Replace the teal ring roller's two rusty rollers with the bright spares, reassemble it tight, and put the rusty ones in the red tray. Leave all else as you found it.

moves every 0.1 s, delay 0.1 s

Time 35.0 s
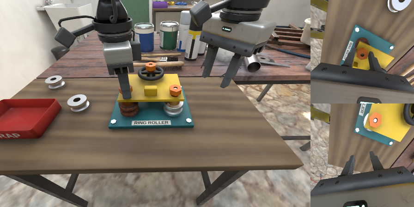C544 R537546320500600500444500583044e593484275 L481554319500600500495500600038e413501294 E500543

L500500500500550500500
L500500500500550500500
L500500500500538500500e500505503
L500500500500518500500
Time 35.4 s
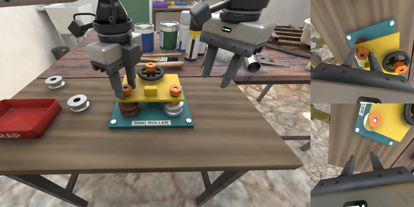C544 R537547320500600500444500583044e593484275 L481554319500600500564500577038e413505296 E500543

hold
hold
L500500500500500500461
hold
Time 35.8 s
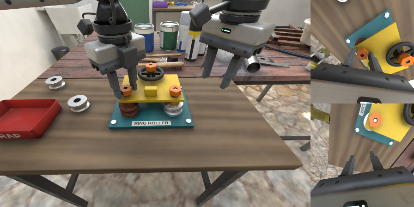C544 R537547320500600500444500583044e593484275 L481555319500600500570500571038e413505296 E500543

hold
hold
L500500500500488500500
L500500500500468500500
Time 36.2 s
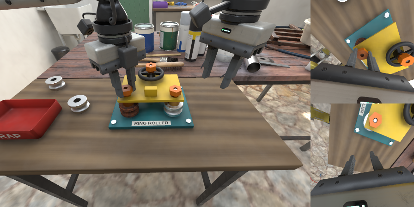C544 R537547320500600500444500583044e593484275 L481555319500600500565500576028e413505296 E500543

L500500500500455500500
L500500500500451500500e502489495
L500500500500451500500
L500500500500451500500
